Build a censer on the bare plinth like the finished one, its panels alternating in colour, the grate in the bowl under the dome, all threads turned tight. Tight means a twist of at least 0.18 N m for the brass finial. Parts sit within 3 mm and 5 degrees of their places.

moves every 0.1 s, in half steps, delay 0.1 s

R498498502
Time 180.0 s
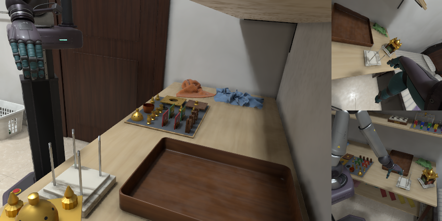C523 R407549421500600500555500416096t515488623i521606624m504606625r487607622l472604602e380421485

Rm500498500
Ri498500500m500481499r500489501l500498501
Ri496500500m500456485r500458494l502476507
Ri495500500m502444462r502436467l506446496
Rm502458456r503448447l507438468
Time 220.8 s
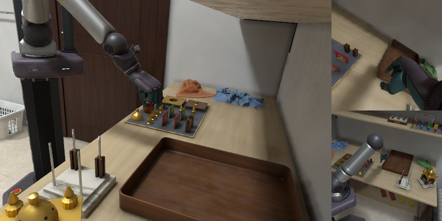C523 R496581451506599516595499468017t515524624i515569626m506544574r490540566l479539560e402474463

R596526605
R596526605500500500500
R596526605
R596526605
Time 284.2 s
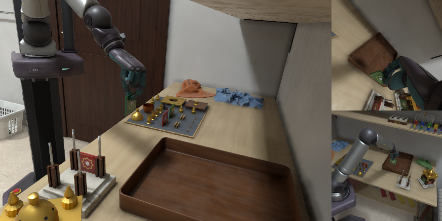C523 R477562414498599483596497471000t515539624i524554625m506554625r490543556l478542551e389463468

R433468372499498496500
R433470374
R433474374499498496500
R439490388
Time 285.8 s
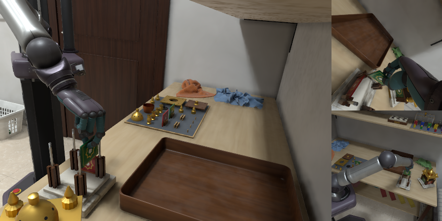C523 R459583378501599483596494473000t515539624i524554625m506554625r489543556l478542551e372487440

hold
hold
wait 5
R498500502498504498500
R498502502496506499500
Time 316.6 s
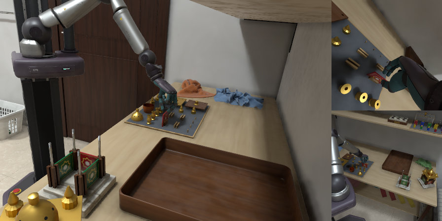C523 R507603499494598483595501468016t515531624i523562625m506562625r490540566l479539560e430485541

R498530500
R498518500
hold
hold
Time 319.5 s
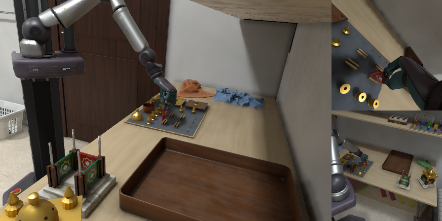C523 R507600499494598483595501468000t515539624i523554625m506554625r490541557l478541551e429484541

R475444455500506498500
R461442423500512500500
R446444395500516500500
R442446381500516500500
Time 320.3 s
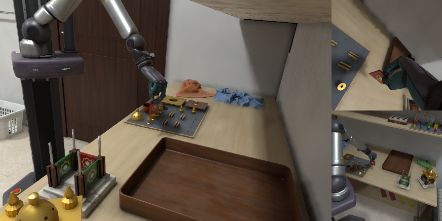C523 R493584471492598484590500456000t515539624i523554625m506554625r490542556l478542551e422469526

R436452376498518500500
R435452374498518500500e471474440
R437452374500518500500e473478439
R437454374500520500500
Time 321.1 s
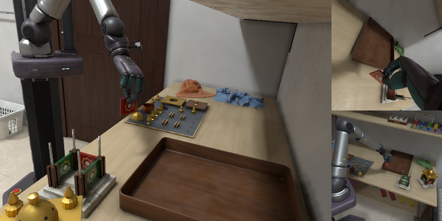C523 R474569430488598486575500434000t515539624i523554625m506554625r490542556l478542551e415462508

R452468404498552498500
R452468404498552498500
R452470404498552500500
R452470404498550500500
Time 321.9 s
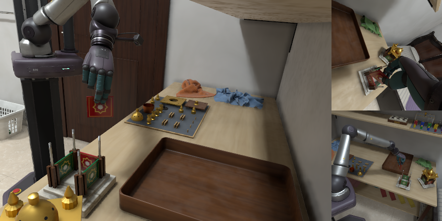C523 R459560399483598494526499403000t515539624i523554625m506554625r490542556l478542551e428476506

R452474406498550500500
R452476408498550500500
R453482410498550500500
R456492417498548500500e513570423
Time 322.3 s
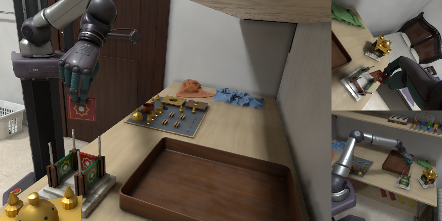C523 R451556381481598499493498400000t515539624i523554625m506554625r490542556l478542551e434488493

R464510432498538500500
R472528449498528500500
R482548470
R488564484
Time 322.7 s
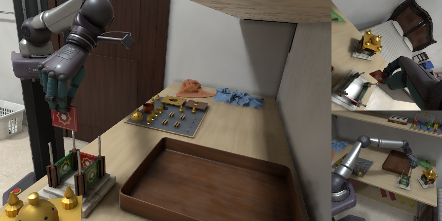C523 R446558372481598502476497403000t515539624i523554625m506554625r490542556l478542551e435496485

R493572493
R496576499
R496576501
R498576502
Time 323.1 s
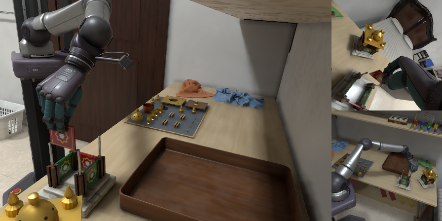C523 R446572371481598502474497403000t515539624i523554625m506554625r490542556l478542551e437503481

R496572501
R496562501
R496542501t500508498i500496499m499495498r499501500
hold
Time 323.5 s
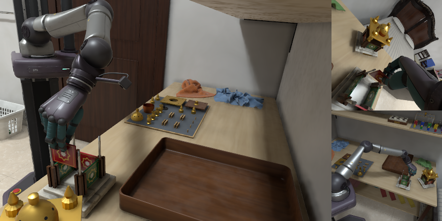C523 R445583371481598502474497403000t515539624i523554625m506553625r490542556l478542551e438509480

hold
hold
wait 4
R498500502500502498500
R498502502501502496500
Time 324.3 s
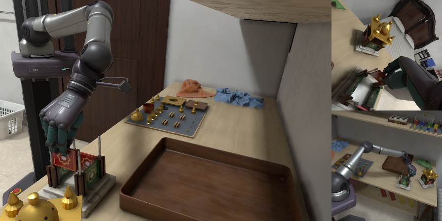C523 R445584371481598502474497403000t515539624i524554625m506553625r490543556l478542551e438509480

R498504502501502494500
R498506500
R498508500
R498510500
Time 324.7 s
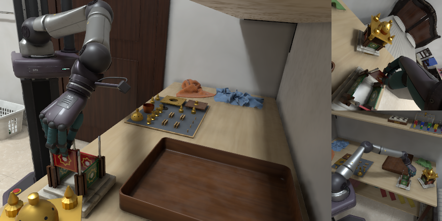C523 R446584371484599503473498404000t515539624i524554625m506553625r490543556l478542551e438509480

R498510502
R498510502
hold
R498504500
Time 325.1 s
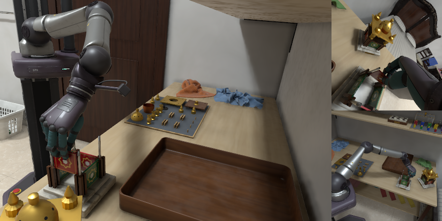C523 R446586371484599502473498404000t515539624i524554625m506553625r490543556l478542551e438510480

hold
hold
hold
R496508501
R496520501
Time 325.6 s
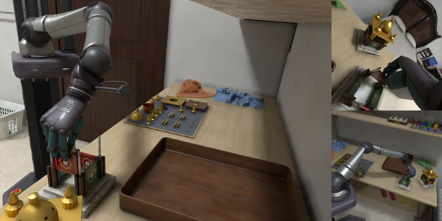C523 R446587371484599502473498404000t515539624i524554625m506553625r490543556l478542551e438510480

R496536501e506530497
R498546500
R498554502500498500500
R498552500
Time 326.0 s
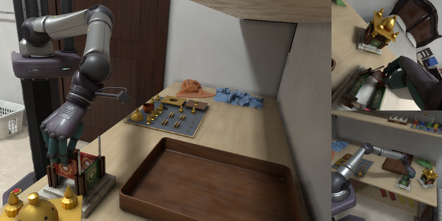C523 R446593371484599503473498404000t515539624i524554625m506553625r490543556l478542551e439515479

R496544501
R496530501
R498516500
hold
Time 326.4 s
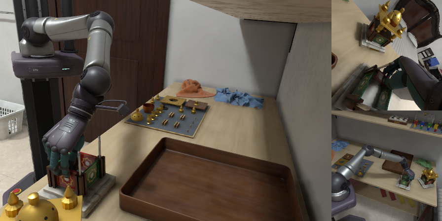C523 R446600371483599503474498403000t515539624i524554625m506553625r490543556l478542551e439518478

hold
hold
R496498501500502500500
hold
hold
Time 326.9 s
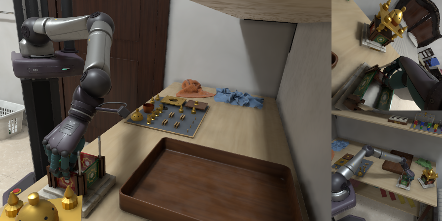C523 R446601371484599503474498403000t515539624i524554625m506553625r490543556l478542551e439519478

R498498500500502500500t500506498i499497499m500497499
Rt500502499i500499499m500499499
Rt500499500i500501500m500501500
Rt500497500i500503500m500503500
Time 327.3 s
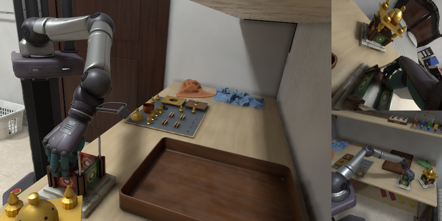C523 R446601371483599503473498404001t515538624i524554625m506554626r490543556l478542551e439519478

Rt500495500i500505500m500505500
Rt500493500i500507500m500508500r500498504l501498503
Rt500495500r500499503l501497504
Rr500498507l500499504
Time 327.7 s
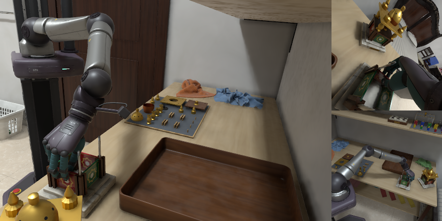C523 R446601371483599503473498404013t515532624i524561625m506560625r490542558l478541552e439519478

Ri500501500m501501500l500499502
Rr500500504l500500502
Rr500500502
Rr500500502l501500502
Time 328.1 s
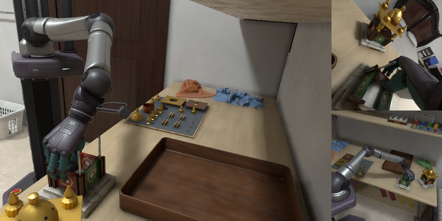C523 R446601371483599503473498404017t515531624i524562625m507563626r490540564l478540557e439519478

Rr500500502
Rr500500502l501500502
hold
R496490501l500500502
R496476501
R496452501
R498426500
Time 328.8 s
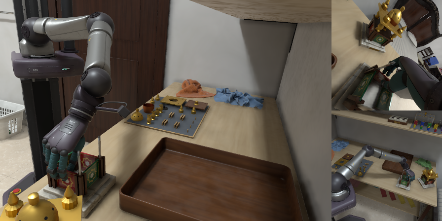C523 R446599371483599503473498404017t515531624i524562625m507563626r490540566l478540559e439518478

R498410500
R498402500
R496412501
R498426500
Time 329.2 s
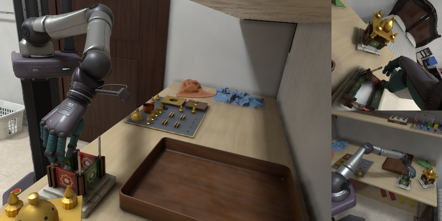C523 R446587371483599503473498404017t515531624i524562625m507563626r490540566l478540559e438510480

R496450501
hold
hold
hold
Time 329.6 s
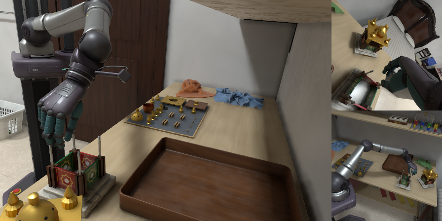C523 R446577371483599503473498404017t515531624i524562625m507563626r490540566l478540559e437505480

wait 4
R501482506
R504468516500496498500
R520466542500488498500e508472543
R537478572502478498500t500499500i500501500m500501500
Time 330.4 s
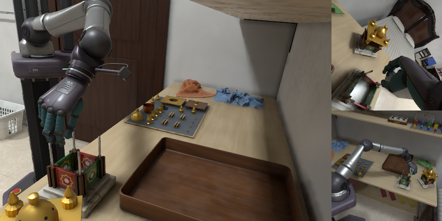C523 R446574372484599503474498404017t515531624i524562625m507563626r490540566l478540559e437502483

R553496601502472498500
R561502616502468498500t500498500i500502500m500502500
R562508624502466498500
R565508626504464497500i500502500m500502500
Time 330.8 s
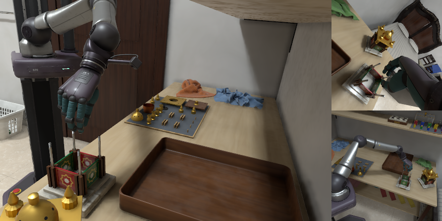C523 R455573388485599501489499401019t515530624i524564625m507564626r490540566l478540559e439495499

R565510626504464497500t500499500
R565510628504464497500t500499500
R565512628504464497500i500501500e486468585
R565512628504464497500t500498500i500501500m500501500e483472581
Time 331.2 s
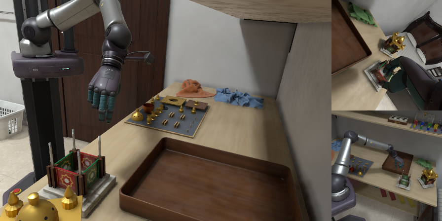C523 R466575409486599499510501400022t515529624i524565625m507566626r490540566l478540559e437488514

R565512626504464497500
R565512626504464497500t500498500i500502500m500502500
R565512626504464497500
R565512626503464495500t500498500m500502500
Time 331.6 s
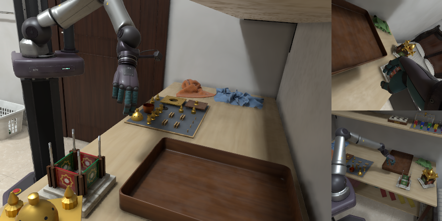C523 R478577429488599498530502405026t515527624i524567625m507567626r490540566l478540559e434483525

R565512626503464495500t500499500
R565514626504464497500t500498500i500501500
R565514626502464498500t500499500
R567514626502464498500
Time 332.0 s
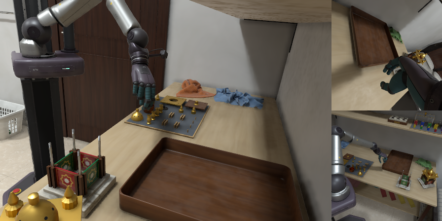C523 R489580450489599498549503413028t515525624i524568625m507569626r490540566l478540559e430481534

R565514626503464495500
R565514626503464495500
R564516624503464495500
R565516626504464497500e495512533
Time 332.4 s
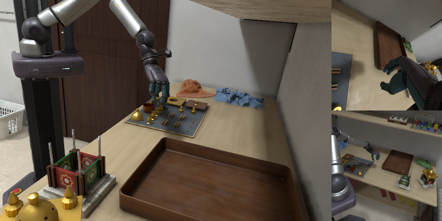C523 R499582468492600497564503423029t515525624i524569625m507569626r490540566l478540559e428480538

R564518624504464497500
R564516624504464497500
R565518626504466497500
R564516624503466495500
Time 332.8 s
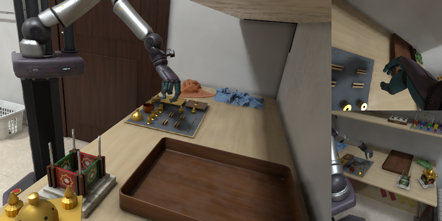C523 R510585489493600497578503438029t515525624i524569625m507569626r490540566l478540559e427482543

R565518626503464495500
R565518626503464495500
R564518624504464497500
R564520624504464497500
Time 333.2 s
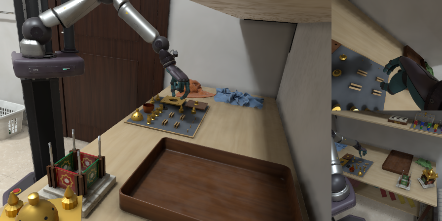C523 R522589512496600498590503457029t515525624i524569625m507569626r490540566l478540559e429487546

R564520622504464497500
R564520624503466495500
R564520624503466495500
R564522624503464495500
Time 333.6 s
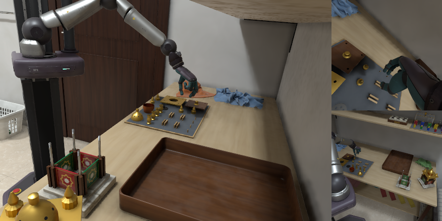C523 R532592530497600498596503474029t515525624i524569625m507569626r490540566l478540559e432492547

R564522624503464495500
R564522620503466495500
R556526607504470497500
R545532586504474497500
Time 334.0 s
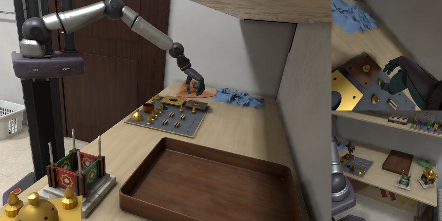C523 R543596551499600499600501494029t515525624i524569625m507569626r490540566l478540559e437503547

R528540557502482498500
R512542531
R502532512
hold
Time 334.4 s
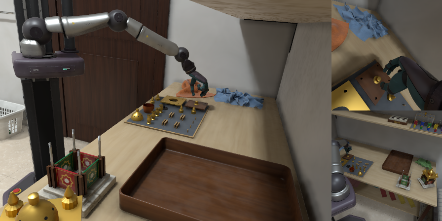C523 R550602562500600500600500506029t515525624i524569625m507569626r490540566l478540559e441516546

hold
hold
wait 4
R498508498
R498518498
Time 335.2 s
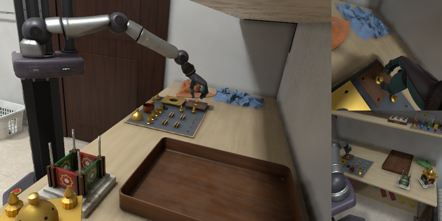C523 R550604563500600500600500506029t515525624i524569625m507569626r490540566l478540559e441517546

R498526498
R498528500
R498528498
R496526499
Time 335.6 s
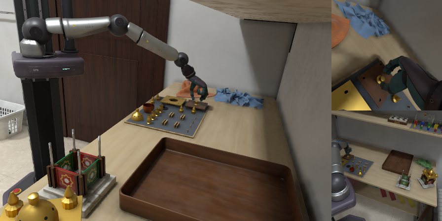C523 R550608562500600500600500506029t515525624i524569625m507569626r490540566l478540559e442520546

R498516498
R496508501
hold
hold
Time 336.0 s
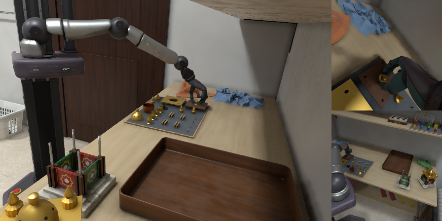C523 R550612562500600500600500506029t515525624i524569625m507569626r490540566l478540559e442523546

Rt500505500i500495500m500494500
hold
Rt500505500m500494500
Rt500504500i500495500m500494499
Rt500504500i500495500m500494500
